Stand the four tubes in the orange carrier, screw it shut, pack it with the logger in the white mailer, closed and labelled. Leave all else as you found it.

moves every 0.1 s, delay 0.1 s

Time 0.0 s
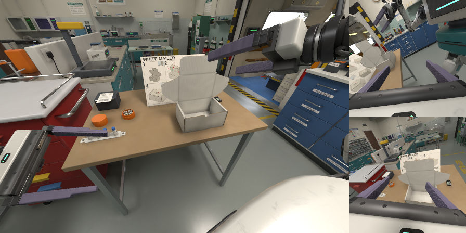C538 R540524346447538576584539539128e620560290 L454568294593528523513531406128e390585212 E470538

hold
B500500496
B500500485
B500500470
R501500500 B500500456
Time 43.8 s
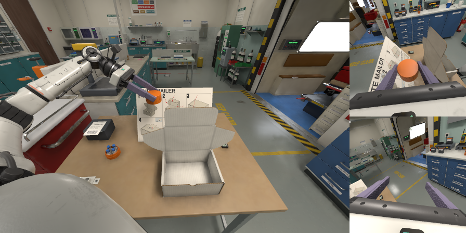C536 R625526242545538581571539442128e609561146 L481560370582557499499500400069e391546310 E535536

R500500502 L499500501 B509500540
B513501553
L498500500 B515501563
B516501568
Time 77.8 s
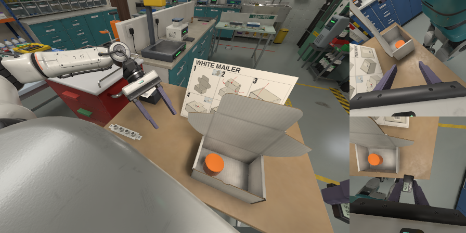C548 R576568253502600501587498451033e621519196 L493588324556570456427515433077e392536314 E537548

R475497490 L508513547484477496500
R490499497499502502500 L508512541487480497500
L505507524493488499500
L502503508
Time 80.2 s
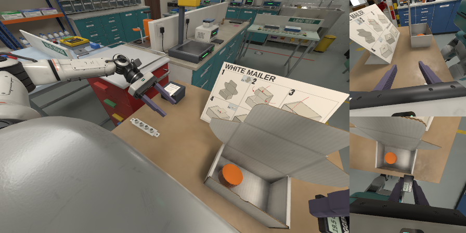C548 R567567250500600500584500446033e619516199 L496593344573557462454500411077e395538317 E537548

B501500573
L500500500 B501500568
B500500561
B500500552
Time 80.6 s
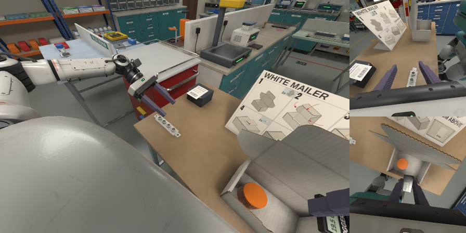C548 R567567250500600500584500446033e620516199 L496593343573557462454500411077e395538317 E537548

B500500540
R501500499 L501500500 B500500527
B500500513
L502500500 B495500497
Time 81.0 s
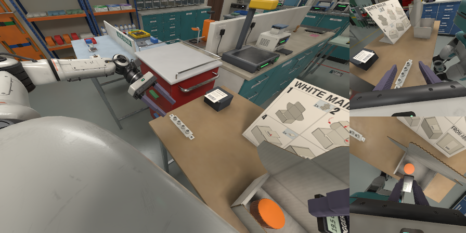C548 R567567250500600500584500446033e620516199 L496593344573557462454500411077e395538317 E537548

B484500480
B471501463
R500499497 L500498497 B459502449
B450503439
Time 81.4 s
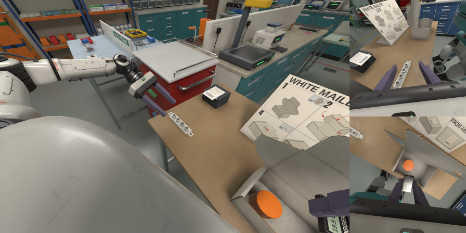C548 R567567250500600499584500446033e619516198 L497593343573557462454500411077e395538317 E537548

B446503434
R499500499 L500500500 B447503434
B451503439
B459502449
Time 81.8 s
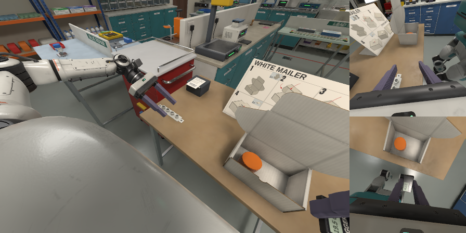C548 R567567250500600500584500446033e620516198 L497593344573557462454500411077e396539318 E537548

L499500501 B471501464
R500500502 B485501480
L500501502
L499502502
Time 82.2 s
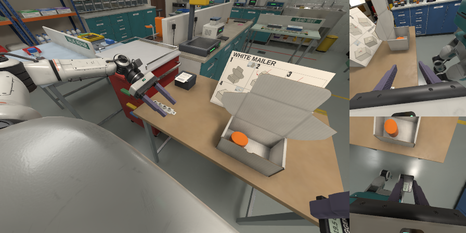C548 R567567250500600501584500446033e620516199 L497593344573558462454500411077e396539318 E537548

hold
hold
hold
hold
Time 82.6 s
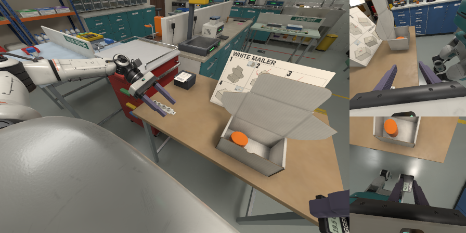C548 R567567250500600500584500446033e620516198 L497593344573557462454500411077e396538317 E537548

E498500
E482500
E454500
E420500
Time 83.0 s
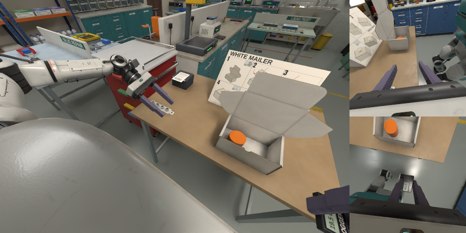C548 R566567252500600500586500449033e621516203 L492593343574557465457500410077e392538313 E535548

E392500
E378500
E382500
E403500
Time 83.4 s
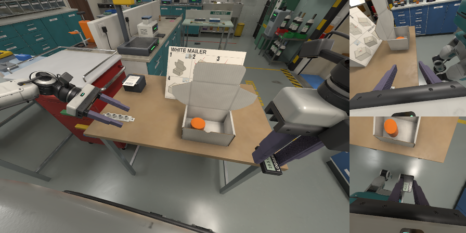C548 R550567279500600500600500492033e620516258 L443593328582557501501500400077e366538258 E509548

E437500
hold
hold
hold
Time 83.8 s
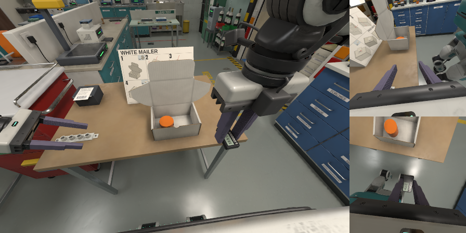C548 R534567290500600500598500519033e607516289 L418593309579557523528500404077e363538220 E493548

hold
hold
hold
R497503505500490500500
R494507511500479500500
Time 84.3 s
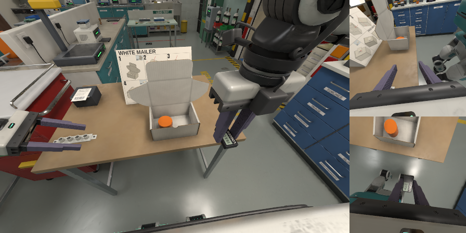C548 R534567291500600500598500522033e607516290 L418593308578557524529500404077e363538219 E493548

R493509516500473500500
R492509517500470500500
R492510517500468500500
R492510517501468500500
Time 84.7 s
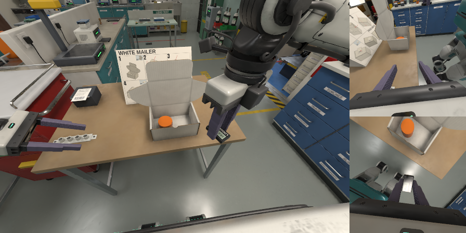C548 R530571297500600499580500560033e604520294 L418593308578557524529500404077e363538219 E493548

R491510518501468501500
R491510518500468501500
R492510517500468500500e491507506
R492510517501468500500e492505505
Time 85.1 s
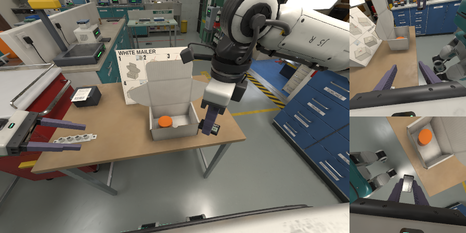C548 R527575305500600499543501590033e600525297 L418593308578557524529500404077e363538219 E493548

R491510517501468500500
R492510517500469500500
R492510518500468500500
R492510518500468501500
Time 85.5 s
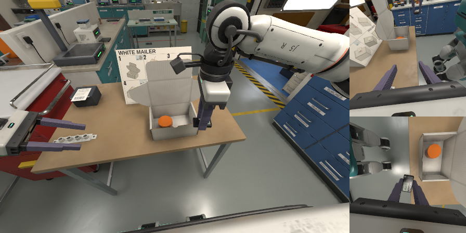C548 R523579312501600499497501600033e596528300 L418593308578557524529500404077e364538219 E493548

R491509517501468501500
R491510517501468500500
R492510517501468500500
R492510517500468500500
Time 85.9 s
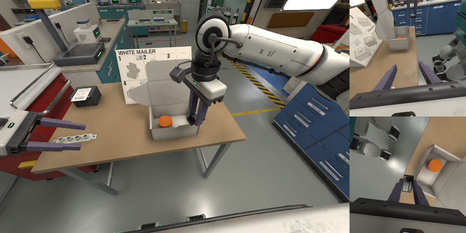C548 R520584320500600500451500587033e591531302 L418593308578557524529500404077e363538219 E493548

R492510517500468500500
R491510518500468500500
R491510518501468500500
R492510517501468500500
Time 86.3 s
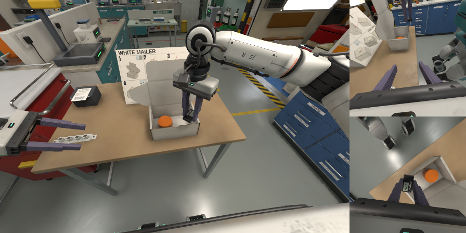C548 R516588328500600499416501554033e586534304 L418593308578557524529500404077e364538219 E493548

R492510517500468501500
R491509517500468501500
R491510517501468500500
R492509516501470500500
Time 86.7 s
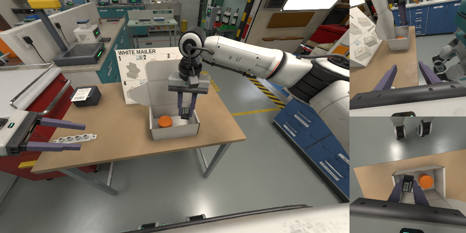C548 R512593335500600499400500509033e581536306 L418593308578557524529500404077e363538219 E493548

R495506511500480500500
R498503505500491500500
hold
hold
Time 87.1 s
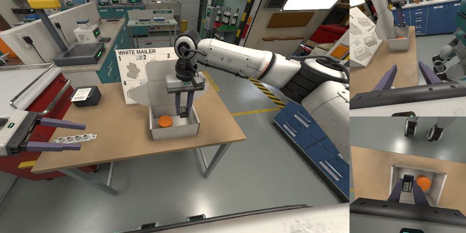C548 R511595339500600500401500484033e577537307 L418593308578557524529500404077e363538219 E493548

hold
R499506506
R498513510
R498521511
R498526509
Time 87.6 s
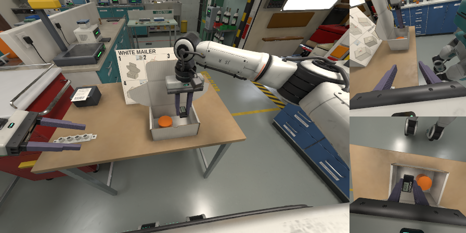C548 R510598342500600499401500485033e576538307 L418593308578557524529500404077e363538219 E493548

R499531505
R500533502
R500533500
R500531500
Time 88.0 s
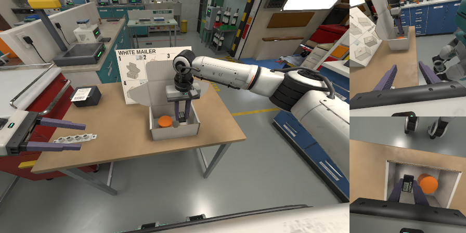C548 R510611344500600499401500485033e575544307 L418593308578557523529500404077e363538219 E493548

R500525500
R500518500
R500512500
R500509500
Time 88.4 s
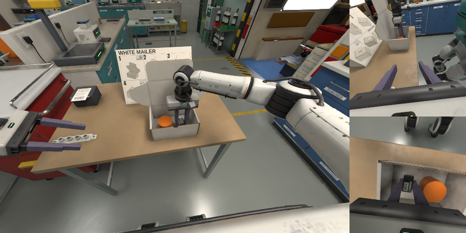C548 R510622344500600500401500485033e574549306 L418593308578557524529500404077e363538219 E493548

R500505500
hold
hold
R500499500500500500510 L500500500500500500464
R500499500500500500508
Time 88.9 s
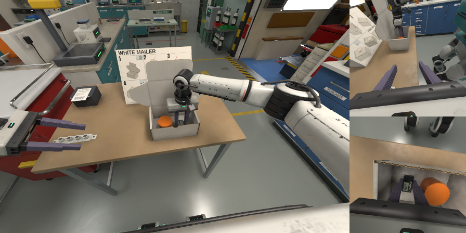C548 R510624344500600500401500485033e574550306 L418593308578557524529500404077e363538219 E493548

hold
R500500500
hold
hold
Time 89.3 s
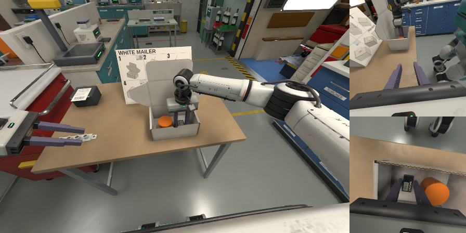C548 R510624344500600500401500485041e574550306 L418593308578557524529500404041e363538219 E493548

R500499500 L501499501
R500492500 L505496505499501503500
R500481500 L511493510499501506500
R500468500 L515490514498501508500
R500458500 L516488516498502509500
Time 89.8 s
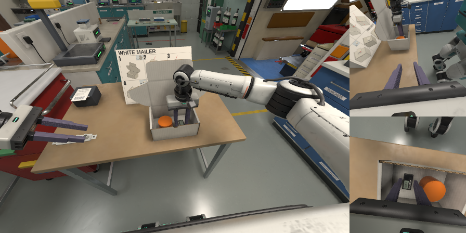C548 R510619344500600500401500485041e574548306 L421591311575562522528500404041e364539221 E493548

R500453500 L517488517498502509500
R501452499 L517488517498502509500
R505452495498505499500 L517487516498502509500
R511452490497512498500 L517488516498502509500
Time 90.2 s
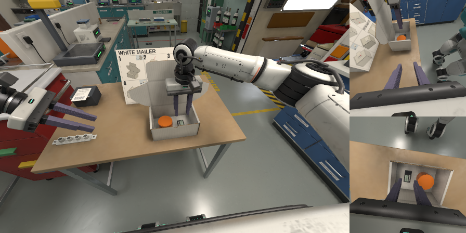C548 R510598344500600500401500485041e575539307 L428585319567573517524501403041e365539232 E493548

R520455485495520498500e513472497 L517488517498501509500
R527458483493526498500e520463493 L517488517498501510500
R531463486493530498500e523465490 L517488516498502510500
R532467492493530498500e521472489 L517488516498502509500
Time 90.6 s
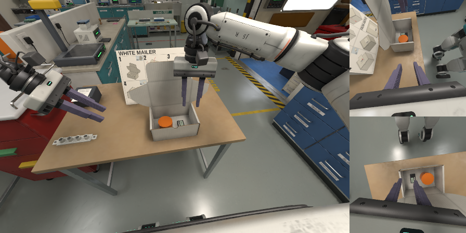C548 R519579337501600492402503518041e581527305 L436580326556582513522501402041e369537246 E493548

R531472498494530499500e520478489 L517487517498502509500
R530478504495531500500e520486489 L516487517498502509500
R530485509496531501500e519494491 L516487516498502509500
R528490514497530502500e518499492 L516488517498502509500
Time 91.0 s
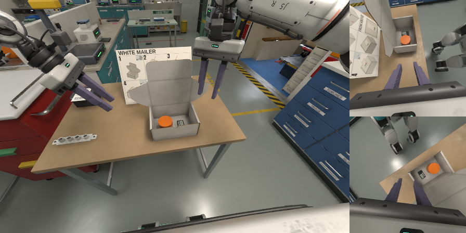C548 R533568337496599484420506560041e590517300 L443574333544589509519500402041e377532261 E493548

R524495519498530503500e517502492 L514490518499501508500
R521500522499530505500e516504493 L512492519499501507500
R517504526500529507500 L508495521499501506500
R514506531501528508500 L506497522499501504500
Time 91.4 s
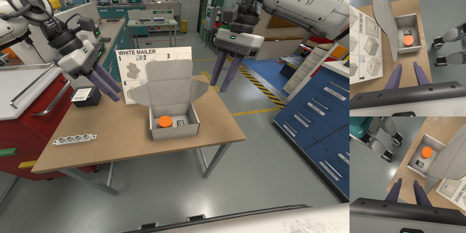C548 R543566345483598486454505589041e598517297 L449570341534594506516500401041e388526273 E493548

R508507536501523507500 L503499521
R502509539501517506500 L501502520500500501500
R495509539501509503500 L498504520
R492508536 L498504519501500501500
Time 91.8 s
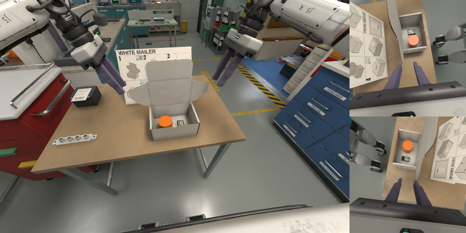C548 R546569361470595494484501599041e598521297 L450570350531595504516499401041e397524280 E493548

R493505523 L499502512
R497502509 L500501505
R500500502
hold
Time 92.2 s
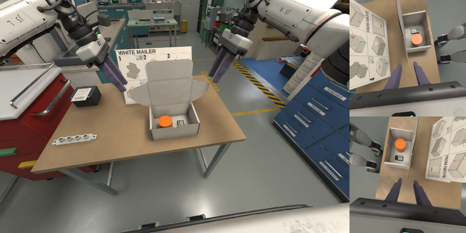C548 R544571369470595495485501599041e587521303 L450571354530595505516500401041e402524283 E493548

hold
hold
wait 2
L499500501
hold
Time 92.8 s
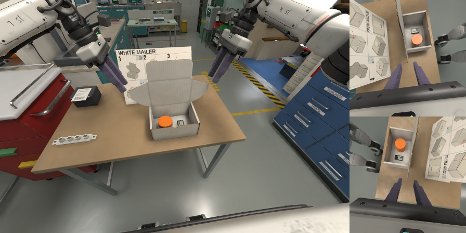C548 R544571369470595495484500599041e587521302 L450571354530595505516500401041e402524283 E493548

hold
hold
R497508500500500500483 L503509502500500500483
R494518500 L505518503
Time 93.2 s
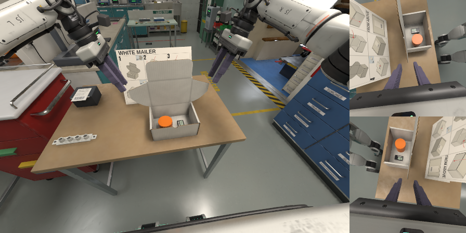C548 R544571369470595495484500599041e587521303 L450571355530595505516500401041e402524283 E493548

R492525500 L507524503
R492525499 L508525502
R492523499 L508524501
R493520499 L507520501
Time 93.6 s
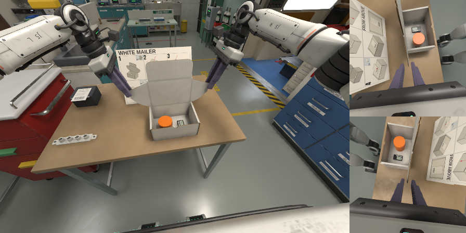C548 R541582369470595495484500599024e588526303 L453582356530595505516500401024e403528284 E493548

R496512499 L504512501
R499504500
hold
hold
R500500500500500500494 L499500500500500500494
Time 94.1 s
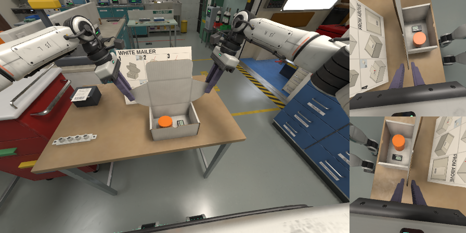C548 R539586369470595495484500599024e588528303 L454586356530595505516500401024e403531284 E493548

hold
hold
L500500500500500500494
L500500500500500500494
R500500500500500500494 L500500500500500500495
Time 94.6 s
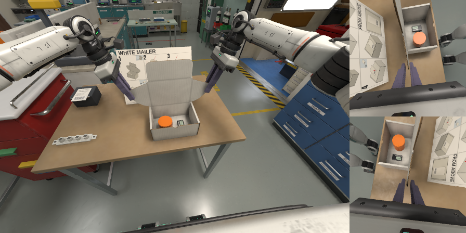C548 R539586369470595495485500599018e588528303 L454586356530595505516500401015e403531284 E493548

L500500500500500500496
R500500500500500500496
L500500500500500500497
R500500500500500500497
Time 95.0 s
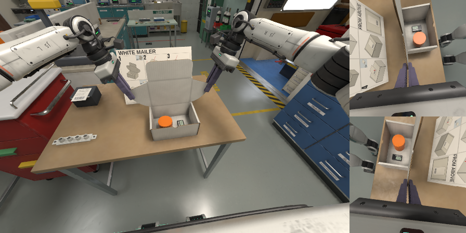C548 R539586369470595495485500599007e588528303 L454586356530595505516500401006e403531284 E493548

hold
hold
R500500499500502500500 L500500499500499500500
R501500495500508500500 L501500495500493500500
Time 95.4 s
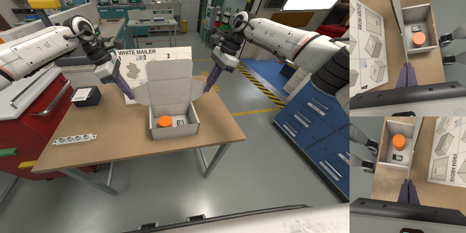C548 R539586369470595495484500599003e588528303 L454586356530595505516500401002e403531284 E493548

R501500490500515500500 L503500491500485500500e484494489
R500500485500523500500e531495485 L505500486500477500500e481494487
R498500482500528501500e532493482 L508500483499472500500e481494486
R496500480500531501500 L511500482499469499500e486494489
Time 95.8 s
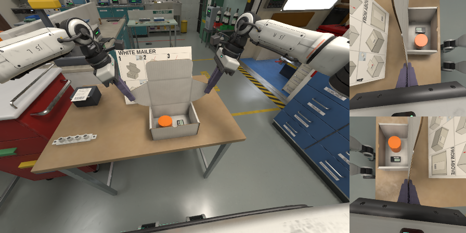C548 R540586365470595502506500600003e597527299 L455586352529595512536501407002e397529280 E493548

R493499480500532500500 L513500483499468499500
R490499481499532500500 L515500485499468499500
R488500482499532501500 L516500486499468500500
R487501483500532501500 L519500488500468500500
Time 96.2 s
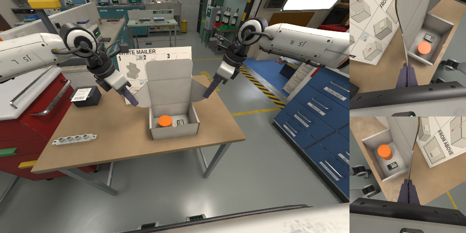C548 R537586357474595516551499586003e607524292 L460586345521595524575501433002e392526277 E493548

R485501484501532501500 L520501490501468500500
R484502486503531501500 L520502492502469499500
R483503487504530502500 L519503493504470499500
R484504489506528503500 L519504494506472499500
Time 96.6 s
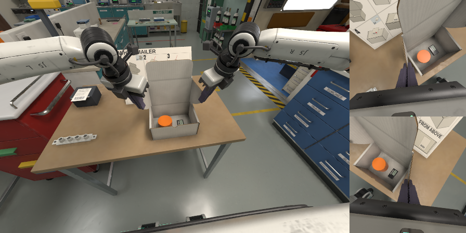C548 R531586350484594529585498553003e607521292 L468587340507594533597501476002e398523280 E493548

R485506490508525504500 L518506495509475499500
R489509491511520505500 L514509495512481499500
R493512492513514505500 L509512495514487500500
R497514493515507504500e499507502 L505514494516493501500
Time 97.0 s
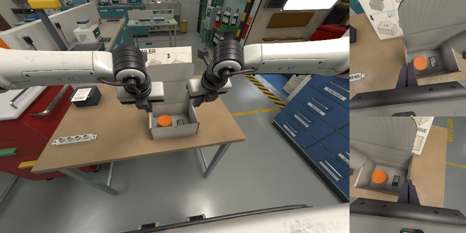C548 R525589345492588546598499518003e602520295 L475589338494589546599501513002e408521286 E493548

R500515494517502503500 L502515494517498502500
R501514495516500503500 L501514495516500503500
R501512496513500502500 L501512497513500503500e512508506
R500509498510500502500 L500509498510500502500e511505505
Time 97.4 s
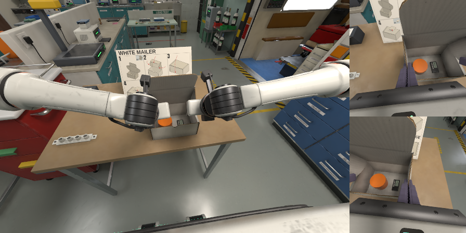C548 R524595343491574567599501512003e603526296 L477595336489574566598498518002e412525288 E493548

R499507499506500501500 L500506499507499501500
R500504499503500500500 L500503499503499501500
L500501500
hold
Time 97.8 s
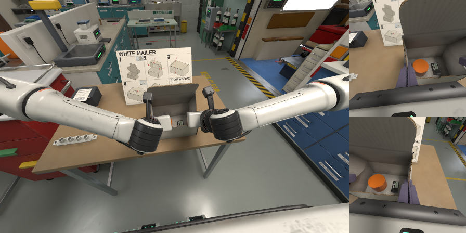C548 R524599342490565575599501512002e602531297 L477599335487566574598498518002e415528290 E493548

L500500500500500500500
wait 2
L500500500500500500540
L500500500500500500540
L500500500500500500540
